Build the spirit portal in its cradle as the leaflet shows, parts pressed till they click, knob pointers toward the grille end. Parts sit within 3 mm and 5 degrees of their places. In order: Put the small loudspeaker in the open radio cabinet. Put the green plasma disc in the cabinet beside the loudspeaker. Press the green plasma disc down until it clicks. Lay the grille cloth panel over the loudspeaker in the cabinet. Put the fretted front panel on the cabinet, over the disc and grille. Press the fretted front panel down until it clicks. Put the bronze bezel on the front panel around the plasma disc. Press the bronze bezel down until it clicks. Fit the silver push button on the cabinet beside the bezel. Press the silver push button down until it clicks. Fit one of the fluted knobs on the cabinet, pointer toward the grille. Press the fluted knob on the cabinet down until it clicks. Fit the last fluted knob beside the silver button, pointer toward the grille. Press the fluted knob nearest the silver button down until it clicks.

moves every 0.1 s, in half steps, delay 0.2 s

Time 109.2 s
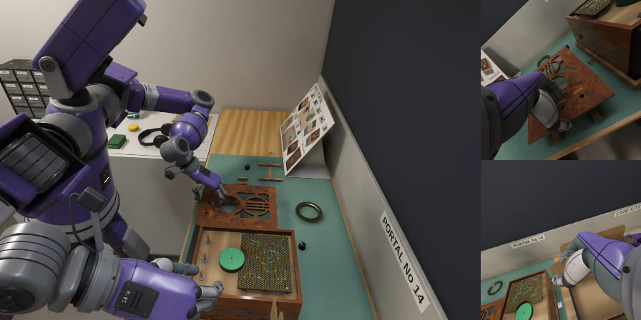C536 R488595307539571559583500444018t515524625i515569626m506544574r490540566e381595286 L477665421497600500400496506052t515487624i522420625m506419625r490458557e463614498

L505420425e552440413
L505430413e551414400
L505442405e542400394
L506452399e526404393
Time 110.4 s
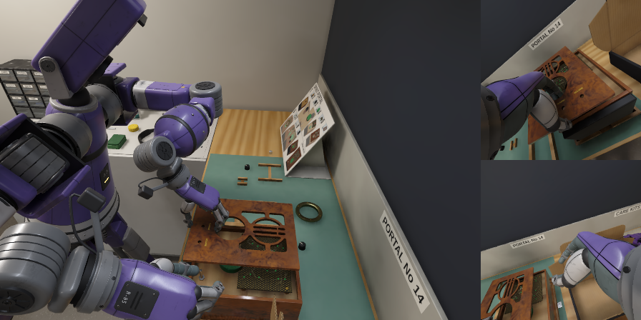C536 R488595307539571559583501444018t515524625i515569626m506544574r490540566e381595286 L480635365496600501400496507052t515487624i522420625m506419625r490458556e477584442

L502530482
L501518496e499520496
hold
hold
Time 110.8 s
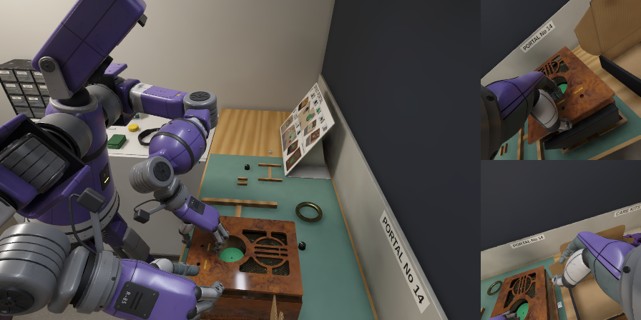C536 R489595307539571559583500444018t515524625i515569626m506544574r490540566e381595286 L480640356496600501400496507052t515487624i522420625m506419625r490458556e474587431

hold
hold
L504504503501500496500
L504508503501498494500
L504506501
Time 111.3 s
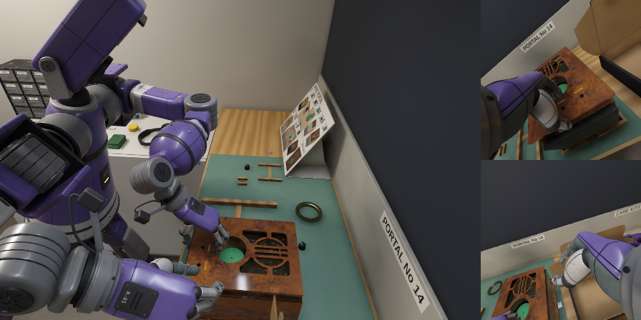C536 R488595307539571559583500444018t515524625i515569626m506544574r490540566e381595286 L480640356497600500400497507052t515487624i522420625m506419625r490458556e474589431

hold
hold
hold
hold
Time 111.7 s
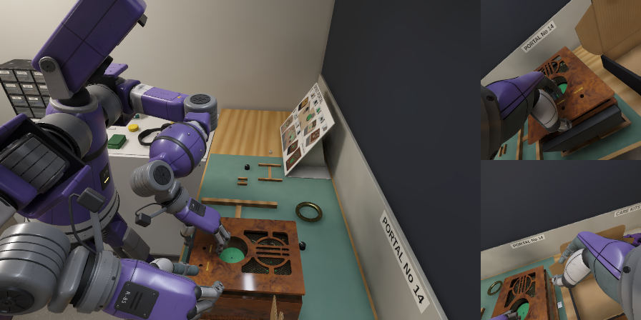C536 R488595307539571559583500444018t515524625i515569626m506544574r490540566e381595286 L481641356499600501400499506052t515487624i522420625m506419625r490458556e474589431

L498500500500502498500
L498504500
L498506500
L500506500
L500504500
L500504500
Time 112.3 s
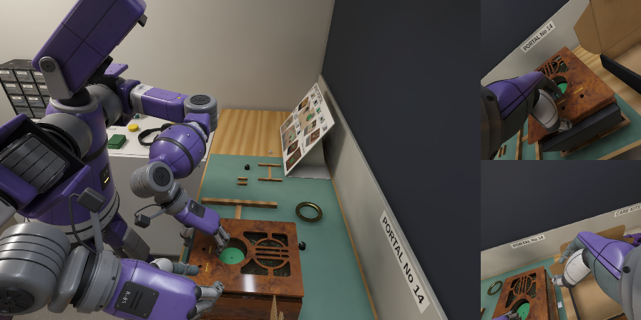C536 R488595307539571559583500444018t515524625i515569626m506544574r490540566e381595286 L481643356499600501400499507052t515487624i522420625m506419625r490458556e474590431

L500506500
L500510500
L500510500
L500510500
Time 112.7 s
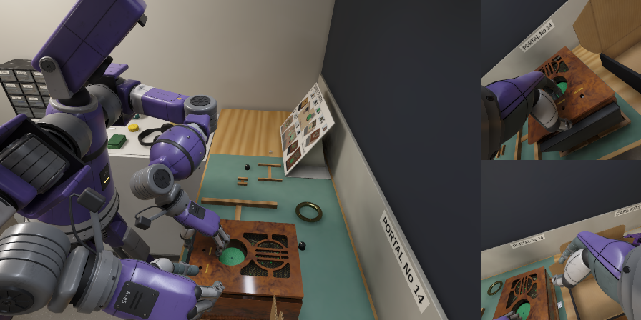C536 R488595307539571559583500444018t515524625i515569626m506544574r490540566e381595286 L481644356499600501400499507052t515487624i522420625m506419625r490458556e474590431

L500510500
L500510500
L500508500e498520500
L500506500e498524500
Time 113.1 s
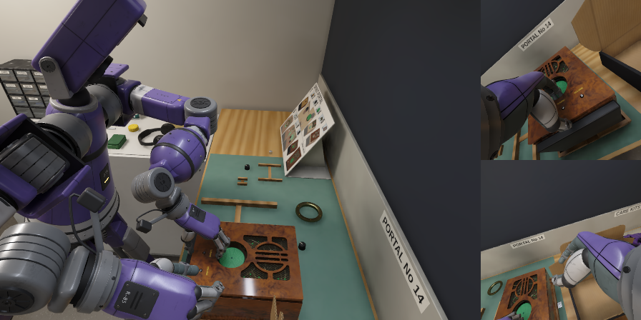C536 R488595307539571559583500444018t515524625i515569626m506544574r490540566e381595286 L481646356499600501400499507052t515487624i522420625m506419625r490458556e474592431

L500504500e498518500
Lt505445476i499530493m499531489r500499500
hold
hold
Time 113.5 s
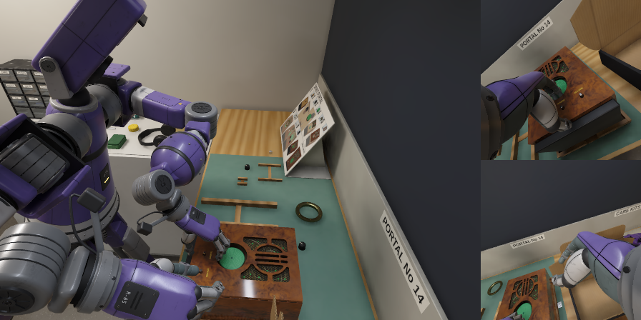C536 R489595307539571559583500444018t515524625i515569626m506544574r490540566e381595286 L481648356499600501400499507052t515487624i522420625m506419625r490458556e474595431

L500502500502500500500t503456486i499523496m499524493
Lt500484498i500508499m499508498
Lt500501500i500499500m499500500
Lt500501500i500499500m500499500
Lt500501500i500497500m500499500
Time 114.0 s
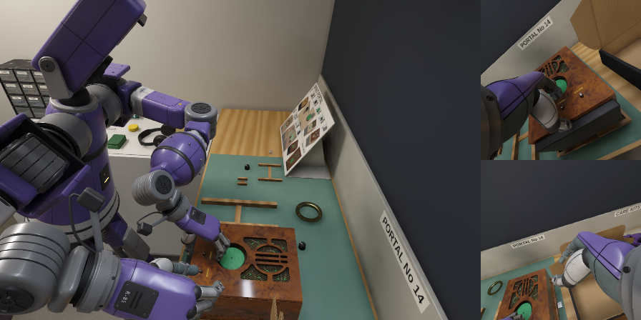C536 R488595307539571559583500444018t515524625i515569626m506544574r490540566e381595286 L481648356499600502400498507053t515487624i523419625m507419625r490457556e473595431

Lt500501500i500496500m500498500
Lt500504499i500493500m500494500r500501501
Lt500507499i501489500m500491500r500502505
Lt500503500i501487500m500490500r500503506
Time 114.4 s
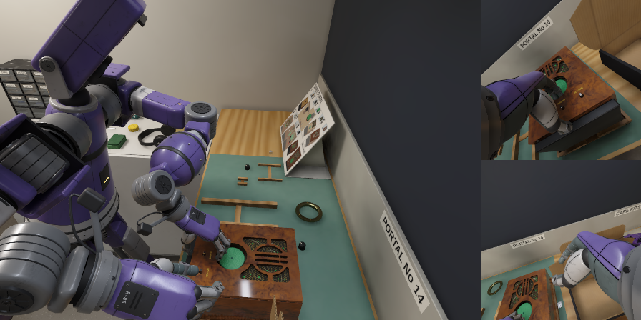C536 R488595307539571559583501444018t515524625i515569626m506544574r490540566e381595286 L481648356499600502400499507057t515490624i523419625m506417625r490457556e473595431

Lt500500501i501487500m500490500r500502506
L506500501i502486499m500491500r500500505
L508484502t500498500i502486499m500492500r500500504
L508468502498500500500t500498500i501496500m500500501
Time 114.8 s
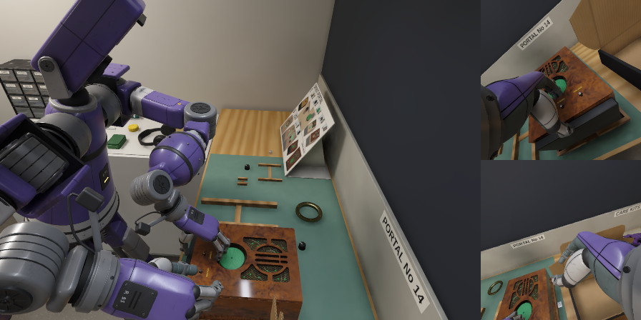C536 R488595307539571559583500444018t515524625i515569626m506544574r490540566e381595286 L480647356499600502400499507065t515494624i523416625m506412625r490460562e473595431

L521464498i500506501m500505501
L541472498498500498500i499510501m500507500
L564486495i500509500m500507500
L577494493498498498500
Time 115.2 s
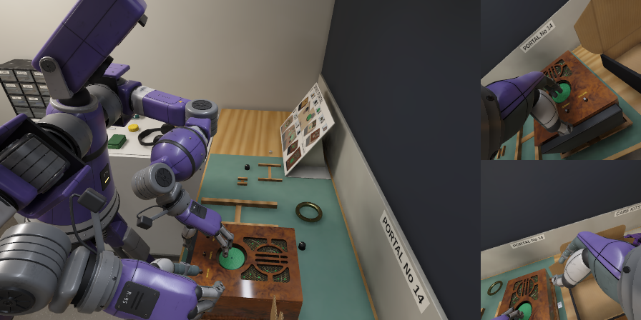C536 R489595307539571559583500444018t515524625i515569626m506544574r490540566e381595286 L483643356499600501400499507070t515492624i524405625m506407626r490460566e474593432

L573502494
L556506497i500501500e500496502
L531516498
L513520498
